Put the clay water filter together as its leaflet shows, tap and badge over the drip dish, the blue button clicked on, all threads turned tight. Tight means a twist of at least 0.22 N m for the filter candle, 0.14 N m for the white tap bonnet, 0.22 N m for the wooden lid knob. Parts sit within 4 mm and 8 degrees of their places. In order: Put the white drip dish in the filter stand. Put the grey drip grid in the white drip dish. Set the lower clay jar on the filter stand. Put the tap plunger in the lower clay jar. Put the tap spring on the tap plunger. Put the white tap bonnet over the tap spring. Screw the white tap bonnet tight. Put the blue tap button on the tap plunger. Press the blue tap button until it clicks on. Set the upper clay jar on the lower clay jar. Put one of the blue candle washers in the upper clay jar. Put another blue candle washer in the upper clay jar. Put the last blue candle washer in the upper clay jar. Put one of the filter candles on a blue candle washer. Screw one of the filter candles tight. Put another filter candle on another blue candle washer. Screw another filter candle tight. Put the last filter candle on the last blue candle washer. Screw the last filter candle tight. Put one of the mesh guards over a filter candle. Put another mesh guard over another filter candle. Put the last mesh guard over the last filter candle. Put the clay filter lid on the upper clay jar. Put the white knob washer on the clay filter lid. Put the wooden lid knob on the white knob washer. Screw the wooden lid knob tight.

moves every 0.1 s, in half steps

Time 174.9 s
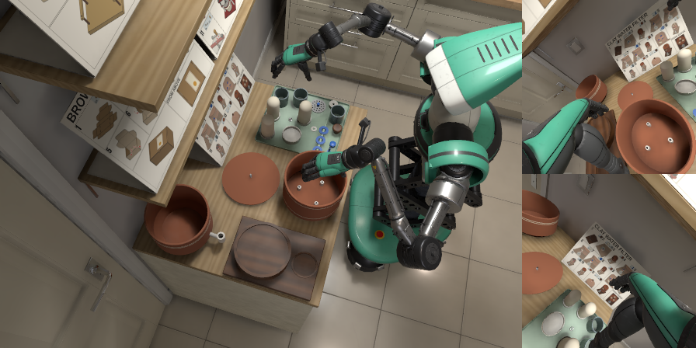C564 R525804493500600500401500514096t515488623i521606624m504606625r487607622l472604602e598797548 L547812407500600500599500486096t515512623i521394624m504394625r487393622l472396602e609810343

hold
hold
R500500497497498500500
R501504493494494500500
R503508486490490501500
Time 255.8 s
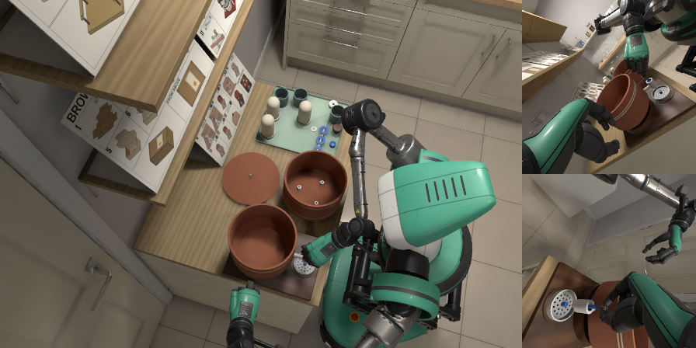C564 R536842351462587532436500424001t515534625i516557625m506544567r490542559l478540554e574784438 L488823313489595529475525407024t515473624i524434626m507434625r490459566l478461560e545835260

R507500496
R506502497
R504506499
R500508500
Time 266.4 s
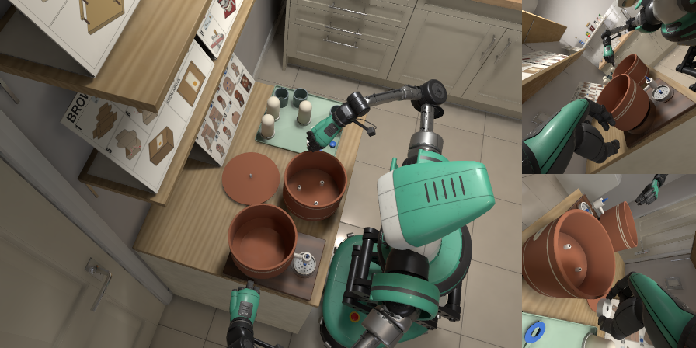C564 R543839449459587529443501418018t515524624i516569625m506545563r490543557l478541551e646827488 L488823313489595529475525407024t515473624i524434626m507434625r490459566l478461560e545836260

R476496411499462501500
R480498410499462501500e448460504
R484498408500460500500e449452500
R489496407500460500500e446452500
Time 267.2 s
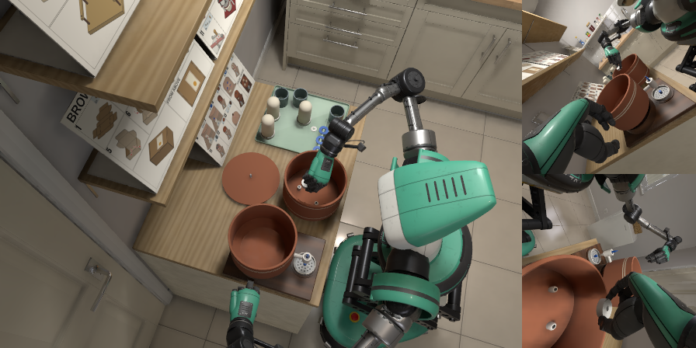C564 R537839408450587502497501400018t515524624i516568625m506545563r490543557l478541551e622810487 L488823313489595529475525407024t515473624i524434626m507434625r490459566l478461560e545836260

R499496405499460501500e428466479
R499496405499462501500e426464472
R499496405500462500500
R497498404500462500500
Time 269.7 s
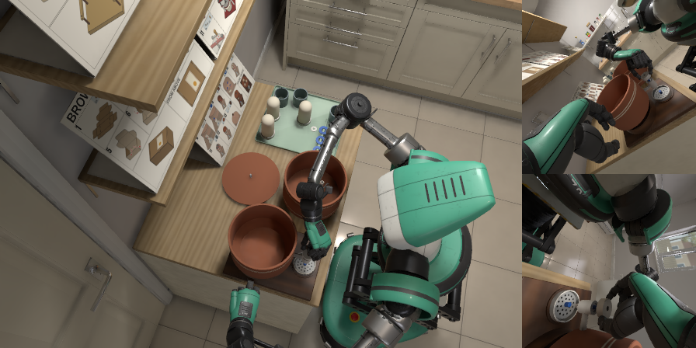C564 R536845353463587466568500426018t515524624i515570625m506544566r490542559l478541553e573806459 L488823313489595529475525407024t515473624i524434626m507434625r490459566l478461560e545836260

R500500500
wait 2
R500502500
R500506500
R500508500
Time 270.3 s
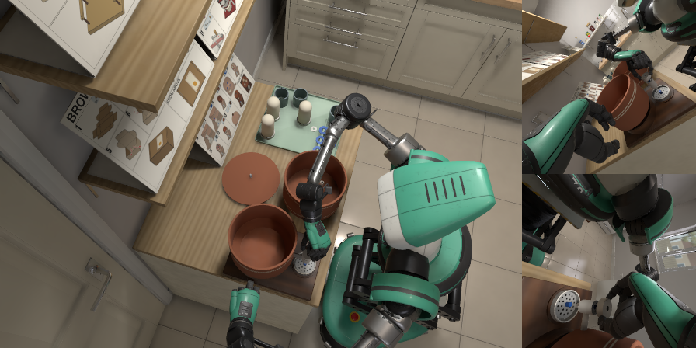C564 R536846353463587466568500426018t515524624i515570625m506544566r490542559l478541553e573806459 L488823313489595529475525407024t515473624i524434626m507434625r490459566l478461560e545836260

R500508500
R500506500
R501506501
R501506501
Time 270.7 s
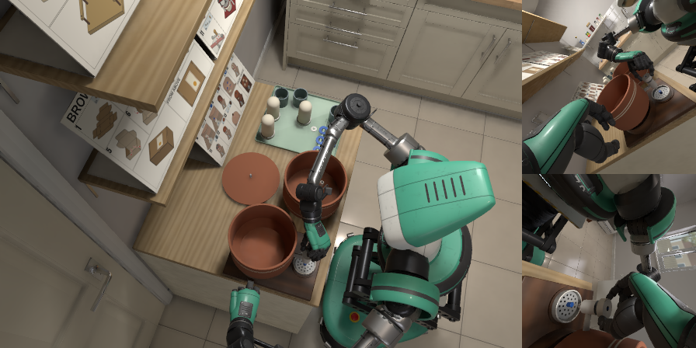C564 R536847353463587466568500426018t515524624i515570625m506544566r490542559l478541553e572807459 L488823313489595529475525407024t515473624i524434626m507434625r490459566l478461560e545836260

R500506500
R500504500
R500504500
R500504500
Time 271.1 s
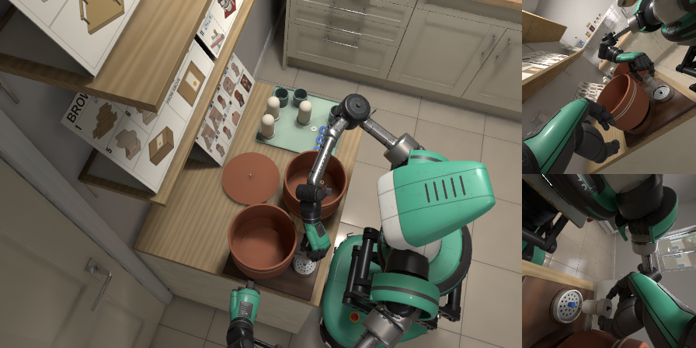C564 R536848353463587466568500426018t515524624i515570625m506544566r490542559l478541553e572807459 L488823313489595529475525407024t515473624i524434626m507434625r490459566l478461560e545836260

R500506500e501494499
R500506500e501494499
R500498500t501507499i501493499m500500501l501499500e499506501
Ri501492499m500501500e497508500
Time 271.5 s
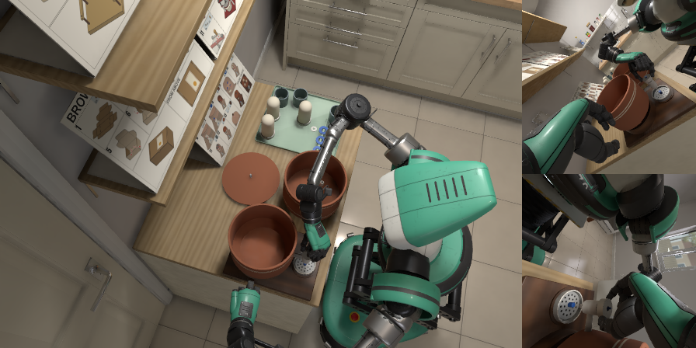C564 R536848353463586466568500426018t514524624i515569625m506544566r490542559l478541553e572807459 L489823313489595529475525407024t515473624i524434626m507434625r490459566l478461560e545836260

Rm500500499l501500499
Rr500501499
hold
hold
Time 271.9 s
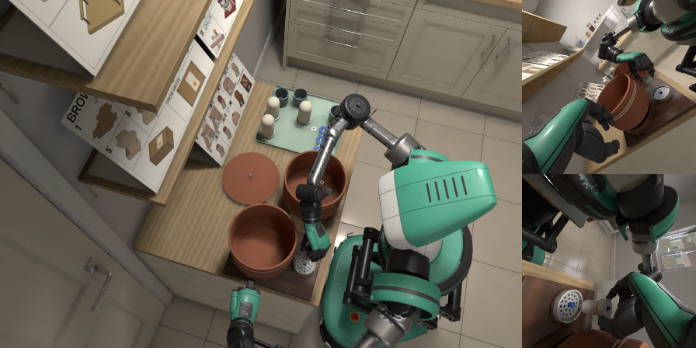C564 R536848353463587466568500426018t515524624i515569626m506544565r490542558l479541552e572807459 L489823313489595529475525407024t515473624i524434626m507434625r490459566l478461560e545836260

R497502500t500506499i500495499
R496502499t501506499m500500501r500499501l500500501
R497502497t501507499i501494499
R497502494t501508499i501493499
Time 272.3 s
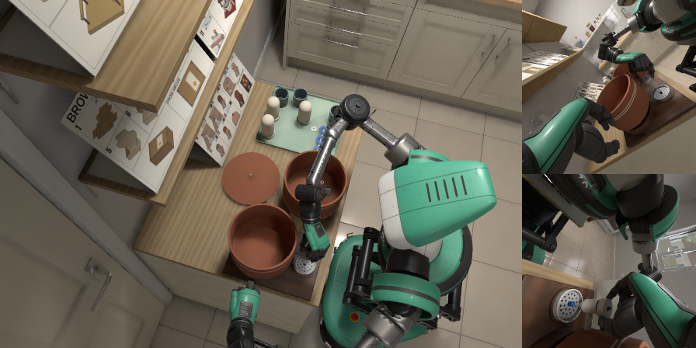C564 R535848353463587466568500426018t514524624i515569626m506544566r490542559l479541553e572807459 L488823313489595529475525407024t515473624i524434626m507434625r490459566l478461560e545836260

R500502494t501509498i501491498m500500499r500501499l500500499
R503502494t501510498i501490498m500501498r500501498
R504500496t501508498i501491498l500501498
R507498499t501505499i501494499l500500499
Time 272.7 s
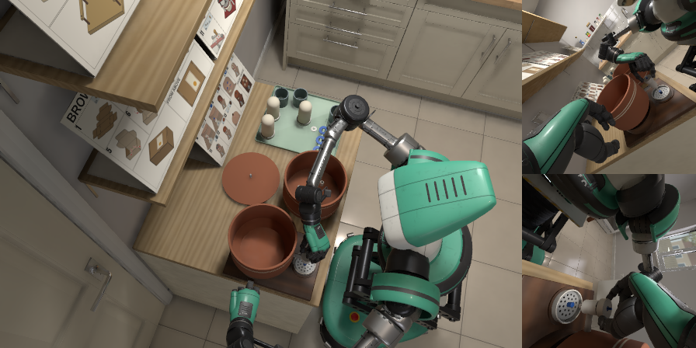C564 R535849352463587466568500426018t515524624i515569626m506545564r490542557l478542552e572807458 L488823313489595529475525407024t515473624i524434626m507434625r490459566l478461560e545836260

R507498501m500500501r500500501l500500501
R506498503i501495499m500499502
R504500504t500506499r500499502
R503500506
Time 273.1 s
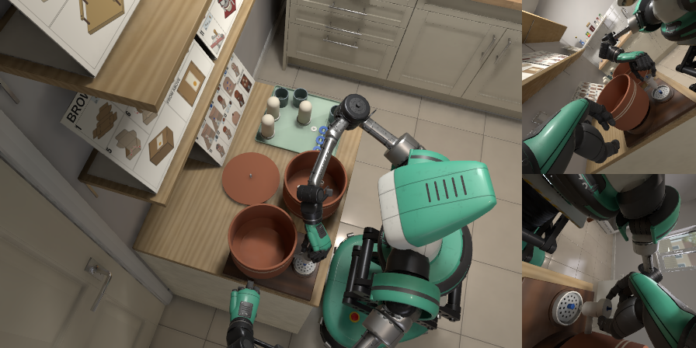C564 R537849352463587466568500426018t515524624i515569626m506544566r490542559l478541553e572807459 L488823313489595529475525407024t515473624i524434626m507434625r490459566l478461560e545836260

R501500507
R500498506
R497498506m500500501l501499501
R496500504
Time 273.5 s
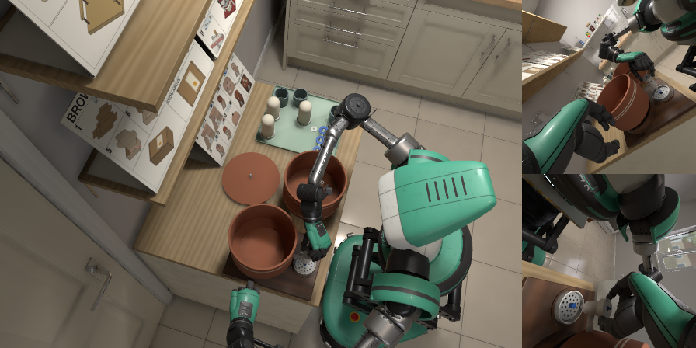C564 R536848353463587466568500426018t515524624i515569626m506544566r490541559l478541553e573808460 L488823313489595529475525407024t515473624i524434626m507434625r490459566l478461560e545836260

R494500503
R494500500
R494498497
R496500496
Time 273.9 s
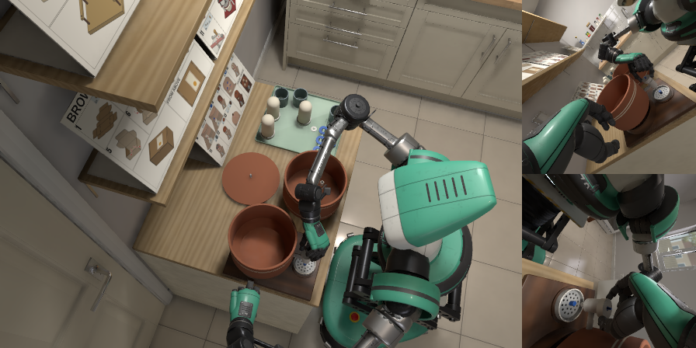C564 R535848353463587466568500426018t515524624i515570626m506544567r490541559l479540554e572808459 L488823313489595529475525407024t515473624i524434626m507434625r490459566l478461560e545836260

R497500494
R500500494
hold
R506498497
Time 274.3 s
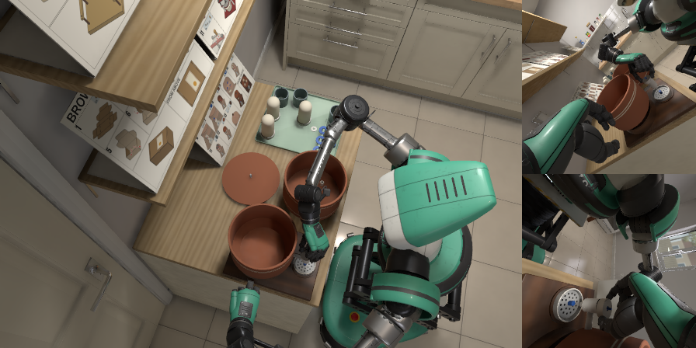C564 R535849352463587466568500426018t515524624i515570626m506544567r490541559l479540554e572808459 L488823313489595529475525407024t515473624i524434626m507434625r490459566l478461560e545836260

R506498500
R506498503
R503500503
hold
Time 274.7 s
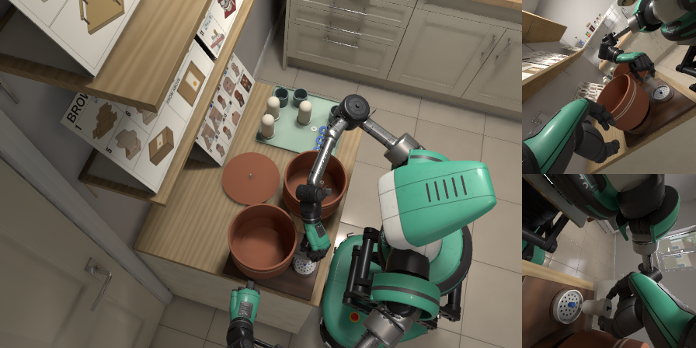C564 R536848353463587466568500426018t515524624i515570626m506544567r490541559l479540554e572808459 L488823313489595529475525407024t515473624i524434626m507434625r490459566l478461560e545836260

hold
hold
R500502500
hold
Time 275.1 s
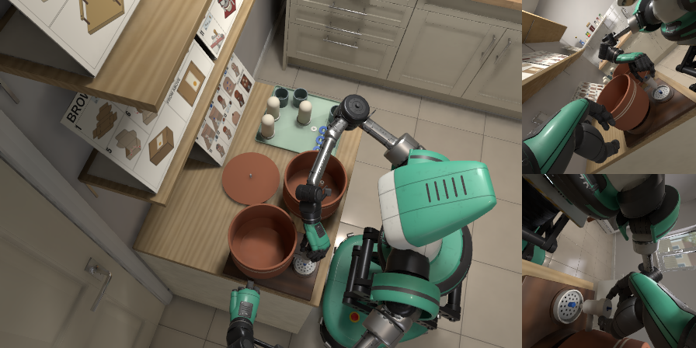C564 R536849353463587466568500426018t515524624i515570626m506544567r490541559l479540554e572808459 L488823313489595529475525407024t515473624i524434626m507434625r490459566l478461560e545836260

R500504500
R501504499
R503506500
R501504501
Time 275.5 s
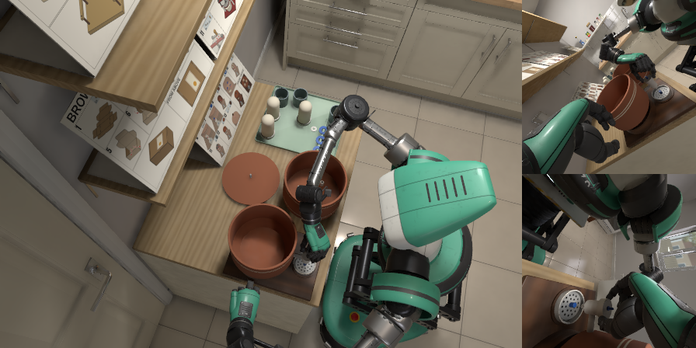C564 R536850353463587466568500426018t515524624i515570626m506544567r490541559l479540554e572809459 L488823313489595529475525407024t515473624i524434626m507434625r490459566l478461560e545836260

R500504500
R500504500
R500506500
hold
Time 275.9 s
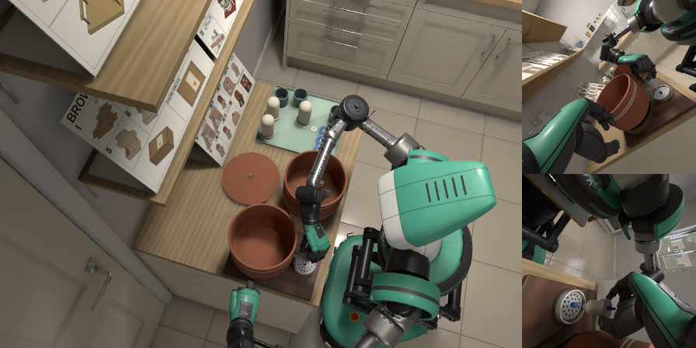C564 R536851353463587466568500426018t514524624i515570626m506544567r490541559l479540554e572809459 L488823313489595529475525407024t515473624i524434626m507434625r490459566l478461560e545836260

R500504500
R500506500t501507499i500493499
R500500500t502508498i501492498m500500499r499501499l500501499
Rt502509498i501490498m500501498r499501498
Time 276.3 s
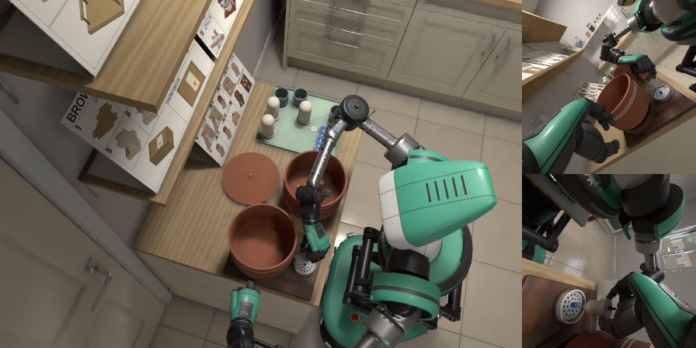C564 R536851353463586466568500426017t514524624i515570626m506544566r490542559l479541553e572810459 L488823313489595529475525407024t515473624i524434626m507434625r490459566l478461560e545836260

Rl500501498
Rm500501498r500501498
Rm500500498
hold
Rt502508499i501492498r500500499l500500499
R501500499t502505499i501494499m500500501r500500501l501500500e497516503
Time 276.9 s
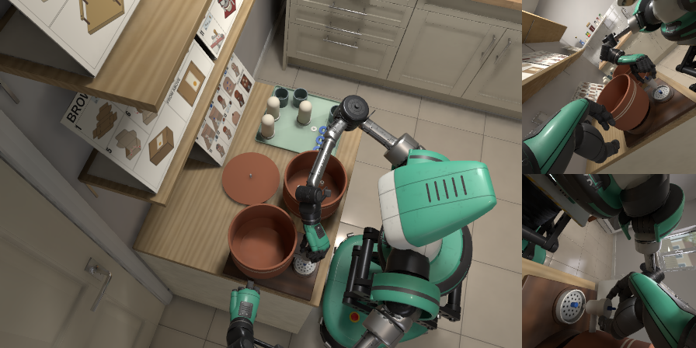C564 R536851353463587466568500426018t514524624i515569625m506545563r490543557l478541551e572810459 L488823313489595529475525407024t515473624i524434626m507434625r490459566l478461560e545836260

Rm500500502r500499501l501499501e492540503
Rm500499503r500499502l501499502e487554499
Rt501506499e487564499
Ri500495499r500500501e487564493
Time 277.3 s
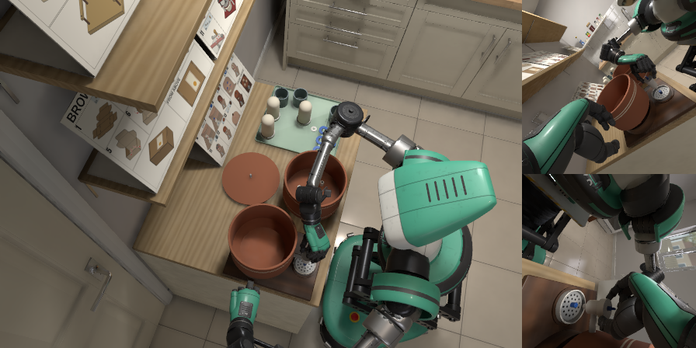C564 R536851353463586466568500426018t514524624i515569626m506544566r490542558l479540553e570819459 L488823313489595529475525407024t515473624i524434626m507434625r490459566l478461560e545836260

R501502499500510500500i500494499l500500501e494552497
R503500497500540500500t502508499i501493499e508506511
R504500493500568500500t502506499i501494499
R504500493500582500500t502507499i501492498
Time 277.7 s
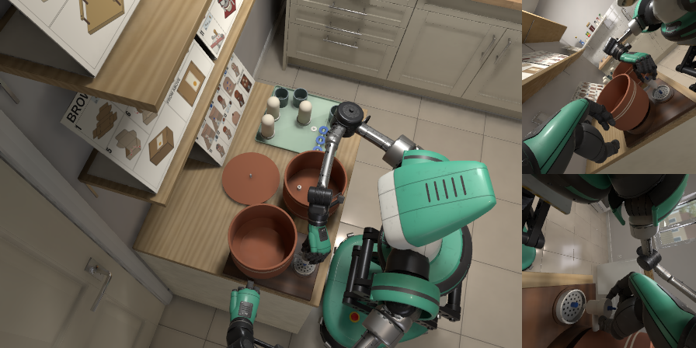C564 R536851352454587480541500409018t514524624i515570626m506544566r490542559l478540554e571822461 L488823313489595529475525407024t515473624i524434626m507434625r490459566l478461560e545836260

R503500492500586500500t502508499i501491498m500501499r500500499l500500499
R503500492500588500500t502509499i501490498m500501498r500501498l500501498e497432475
R501500490500592500500t502511498i501489498e482442451
R499498490499596501500t503512497i501488497m500500498r500501498
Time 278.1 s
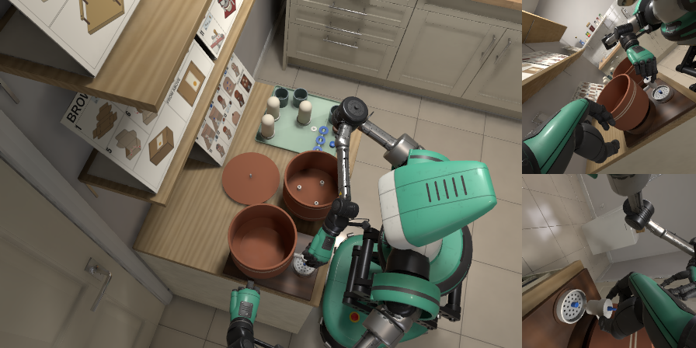C564 R536851352452587510480501402018t513524624i515569625m506545564r490543557l478541552e570808457 L488823313489595529475525407024t515473624i524434626m507434625r490459566l478461560e545836260

R496498490500602503500
R494498489500604503500l500500499
R494498492501598501500e474454378
R494498494501576501500t501507499i501494499e487464402
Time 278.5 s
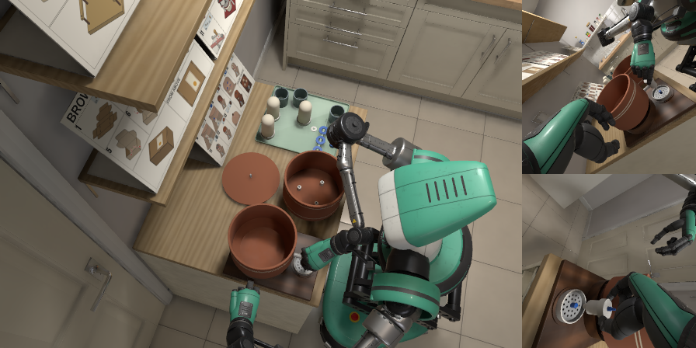C564 R535851351469587538423500437017t514524624i515569625m506545563r490543556l478541551e564798436 L488823313489595529475525407024t515473624i524434626m507434625r490459566l478461560e545836260

R499498499501544501500t500501500i500499500l500500501e494482443
R501498501501502501500t500499500i500501500
R503500506500456500500t500499500i500502500
R506500508499422499500t500498500i500502500
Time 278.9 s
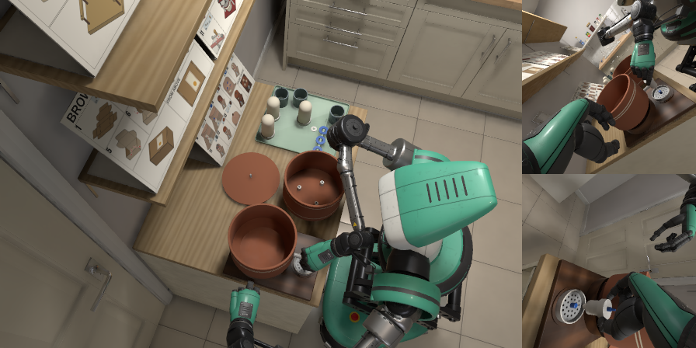C564 R535851351468587539423500436020t514522624i515571625m506545563r490543556l478541552e564797433 L488823313489595529475526407024t515473624i524434626m507434625r490459566l478461560e545835260

R506500511499402499500t500498500i500503500e527544617
R504500510500398500500t500496500i500504500e535548615
R503500508500400500500t500497500m500500502r500499502l501500501e537546593
R503500508499406499500t501498500m500499506l500500503e534542574
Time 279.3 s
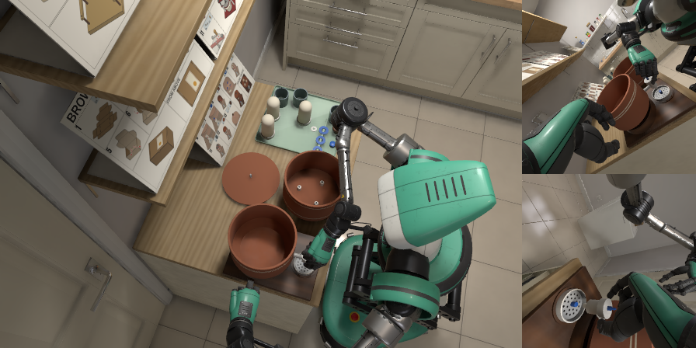C564 R536851352451586511481501402026t514519624i515575626m506545564r490543557l478541552e570806455 L488823313489595529475525407024t515473624i524434626m507434625r490459566l478461560e545836260

R500500508499410499500m500498507r500498506l501498505
R499498507499414499500m500499507r500499504l500499503e501576527
R497500506497414497500t500505500i500494500m500500506r500499507l501498505e486600506
R497502506497412497500t500505500
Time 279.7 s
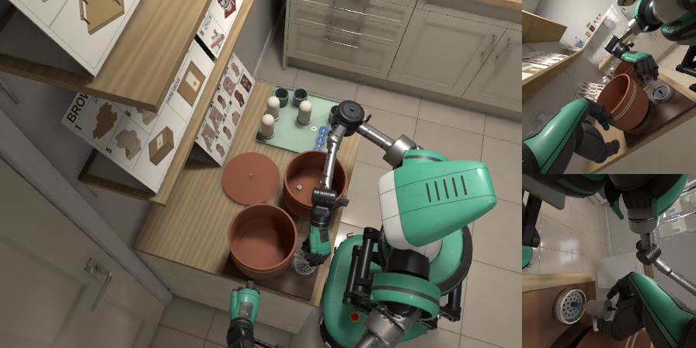C564 R536851352454587481540501408024t515519624i515574626m506543572r490541563l478540557e571820461 L488823313489595529475525407024t515473624i524434626m507434625r490459566l478461560e545836260

R496500504499428499500t500505500i500494500
R499498501499462499500t500499500i500498500
R503498497500504500500t500503499i501495499m500500499
R504498496500544500500t500508498i501491498m500500497r500500497l500500498
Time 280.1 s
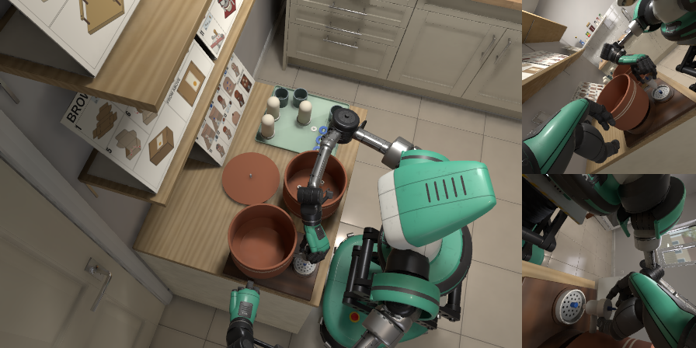C564 R535851352460587470561500421019t515521624i515569625m506543574r490541566l479539560e569827458 L488823313489595529475525407024t515473624i524434626m507434625r490459566l478461560e545836260

R504498496500570500500t501512498i502489497l501500497
R504498493500582500500i501490498m500500497r500500497e517424511
R503498492500586500500t502511498i501489497m500500497r500500497l501501497e508418494
R503498492500590503500m500500497r500500497e493436473
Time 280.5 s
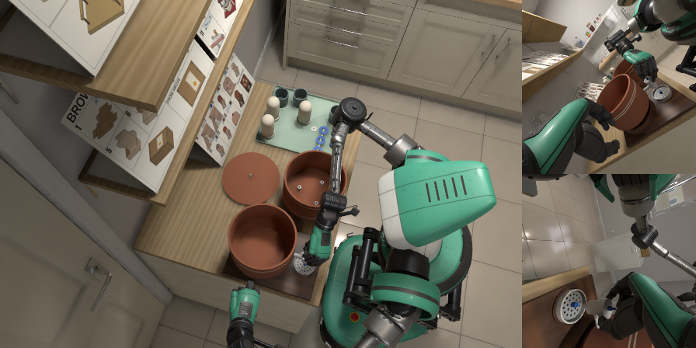C564 R535851352451587496509501400017t515523624i515568625m507543569r490540562l479539556e571815461 L488823313489595529475525407024t515473624i524434626m507434625r490459566l478461560e545836260

R503498492500592503500m500500497r500500497l500500498
R500496492499598501500m500500497r500500497l500500498
R497496492499604501500
R494496492500604503500m500500497r500501497l500501498e467446383
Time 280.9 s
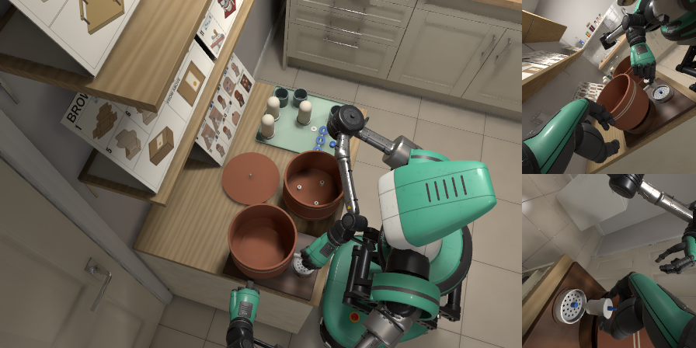C564 R535852351460587528444500417017t515523624i515568625m507543566r491540559l479540553e566805447 L488823313489595529475525407024t515473624i524434626m507434625r490459566l478461560e545836260

R496496493503596503500i501490498e476452383
R499496496501570501500t501505499i501495499m500500499r500500499e489466412
R500494497501538501500t499500500i500501500m500500502r500499501l500499501
R501496501501492501500t500499500i500501500
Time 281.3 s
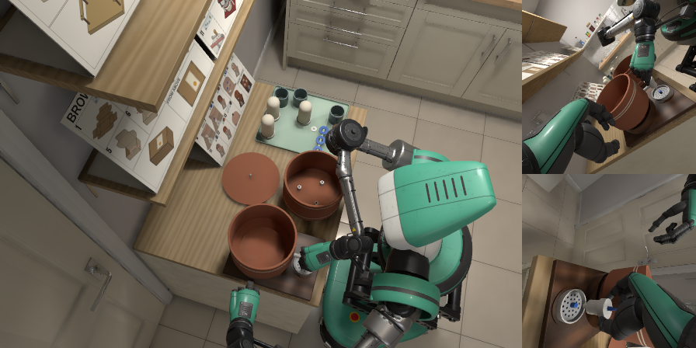C564 R535851351473587542416500446019t515522624i515570625m507543566r491540558l478540553e563798430 L488823313489595529475525407024t515473624i524434626m507434625r490459566l478461560e545836260

R506496503500450500500t500498500i500501500r500500501
R507500507500418500500t500498500i500502500
R507500510500400500500t500497500i500503500
R506502511499396499500
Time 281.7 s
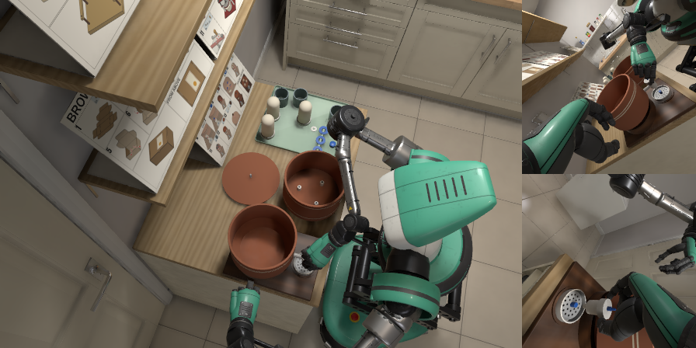C564 R536851351454586521460501409023t515520624i515573625m507543567r491540559l478539553e566804446 L488823313489595529475526407024t515473624i524434626m507434625r490459566l478461560e545836260

R504500510499402499500i500502500m500500502r500500502l501500502e540544593
R500500508499408499500i500502500m500500505e534536568
R499498507499410499500m500500506l500500502
R497500506499412499500t500502500i500499500m500500506r499500506l500500505e499584521
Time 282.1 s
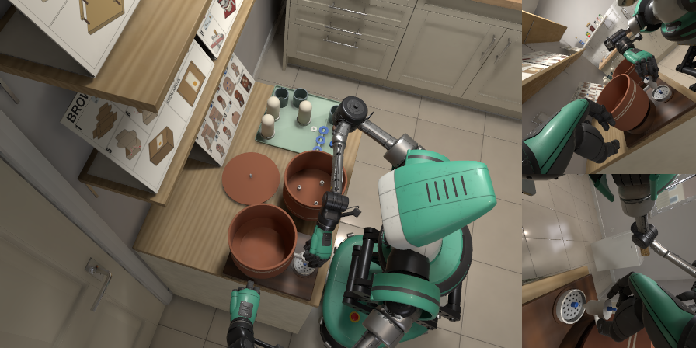C564 R536851352451587489523501403025t515519624i515575625m507543572r491540561l479539555e572813461 L488823313489595529475526407024t515473624i524434626m507434625r490459566l478461560e545836260

R496500507499412499500t500505500i500495500
R496502507499412499500
R499500504499436499500t500504500i500495500
R500500500499474499500t500499500i500499500
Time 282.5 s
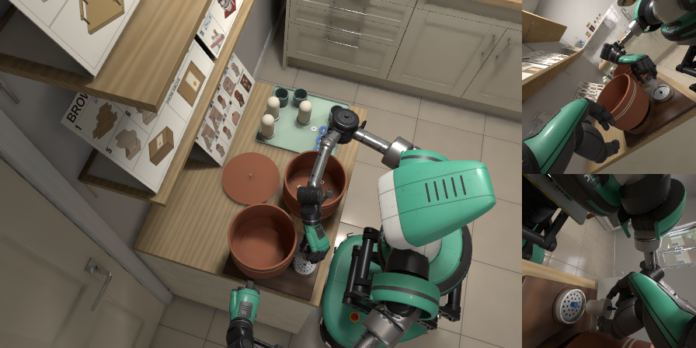C564 R535851352462586467567500425019t515522624i515570625m507543574r490540566l479539560e568828458 L488823313489595529475525407024t515473624i524434626m507434625r490459566l478461560e545836260

R503500497501518499500t500504499i501496499m500501499r500500499l500500499
R504500496501554499500t500509498i501492498m500500497r500500497l500500497
R504498493500576500500t501512498i501490498l501500497
R504498493499584501500m500500497r500500497
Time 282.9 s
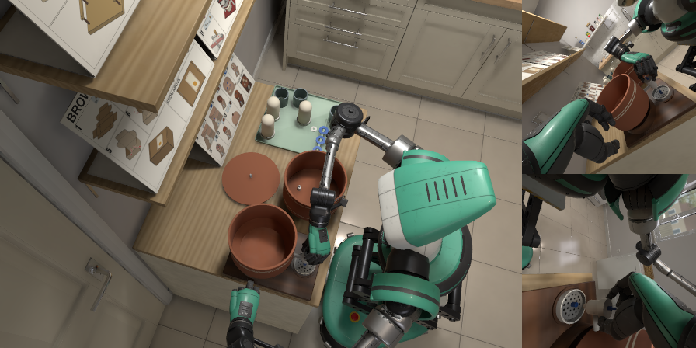C564 R535851352453587483534500406018t514523624i515568625m507543572r490540563l479539557e570823461 L488823313489595529475525407024t515473624i524434626m507434625r490459566l478461560e545836260

R503498492500588500500t502511498i501490498m500500497r500500497l501501497e500438489
R501498490500592500500m500500497e482454462
R500498489501598501500m500500497r500500497l500500498e466458435
R499498490500604503500m500500497r500501497l500500498e460450410
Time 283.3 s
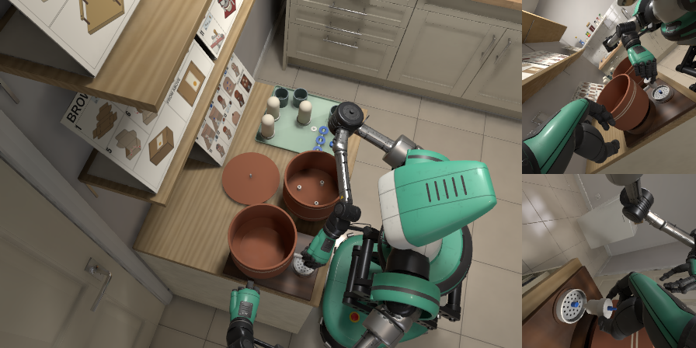C564 R535851352452587511479501402017t515524624i515569625m507543568r490540560l479540555e568812454 L488823313489595529475525407024t515473624i524434626m507434625r490459566l478461560e545836260

R497496492500606503500e466432390
R496496493500600503500m500500497r500501498l500501498e473438385
R494496494500588503500t502508498i501492498e483454390
R497496497500558503500t500503500i500497500m500500501r500499500l501500500
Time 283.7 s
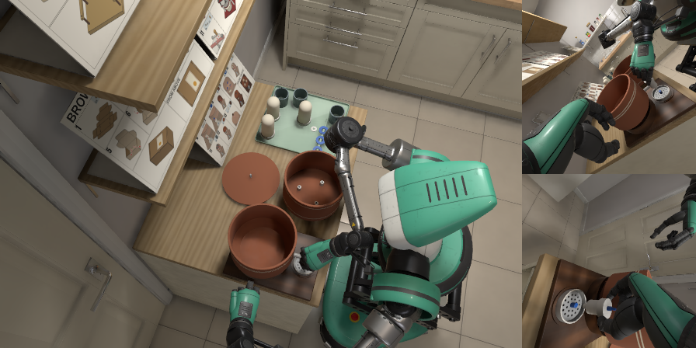C564 R535852351472587540419500442018t515523624i515569625m507543565r490541558l478541552e562801434 L488823313489595529475525407024t515473624i524434626m507434625r490459566l478461560e545835260

R501498499501522501500t499500500i500501500r500500501l500499501
R504496501501474501500t500499500i500501500r500500501
R506498506500434500500t500498500i500502500
R507500510500408500500t500498500i500502500
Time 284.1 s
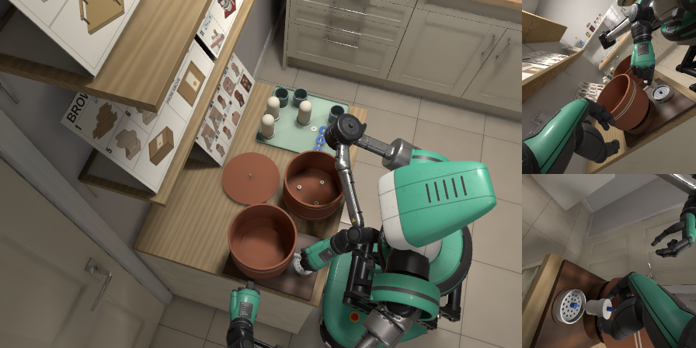C564 R535851351462587532435500424021t515521624i515571625m507543567r490541559l478540553e563802437 L488823313489595529475526407024t515473624i524434626m507434625r490459566l478461560e545836260

R506502511500398500500t500497500i500503500e535546615
R504502510499400499500e540548602
R503500508499404499500i500502500m500500502r500500502l501500502e538542581
R501500507499408499500m500500505r500498503l501499502e528544557
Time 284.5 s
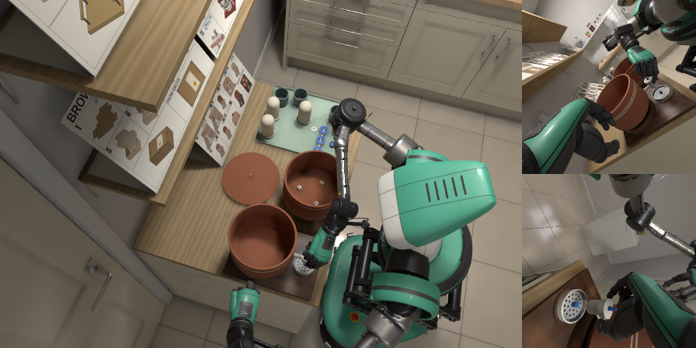C564 R536851352450586501498501400025t515519624i515574625m507543568r490541560l479540554e570811457 L488823313489595529475526407024t515473624i524434626m507434625r490459566l478461560e545836260

R499498507499410499500i500501500m500500505r500498503l501498503
R496500507499412499500t500504500i500496500m499500505r500500506l500500505e494588508
R496500507499412499500t500505500i500495500e480592486
R497502506497420497500t500505500i500495500e477570472
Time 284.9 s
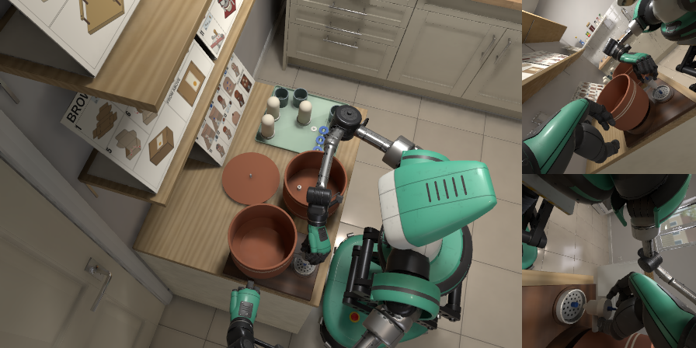C564 R536851352458586472556501417020t515522624i515571626m506543574r490540566l478539559e570826460 L488823313489595529475525407024t515473624i524434626m507434625r490459566l478461560e545836260

R499500501499450499500t500501500i500496500
R500498497499480499500t500503499i500496499
R501498499501496499500t500508498i501492498m500500498r500500497l501500498
Rt500513497i501490497m501500497
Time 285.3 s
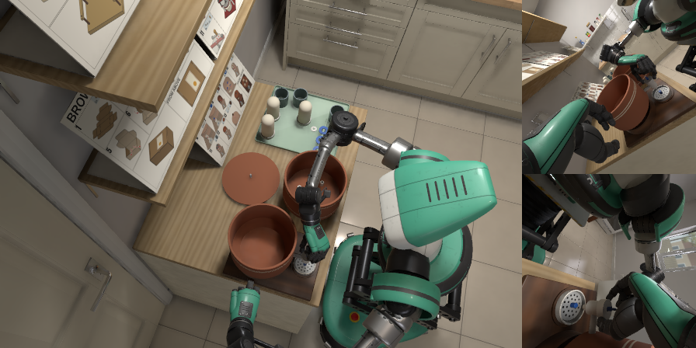C564 R535851352463587466568500426019t516522624i515568625m506543573r490540565l479539559e568830457 L488823313489595529475525407024t515473624i524434626m507434625r490459566l478461560e545836260

R501500499r500500497l501500497
R501500499500508500500i501491498m500500497r500500497l501500497
R503500497500536500500m500500497r500500497
R503498494501568501500m500500497r500500497l500500498
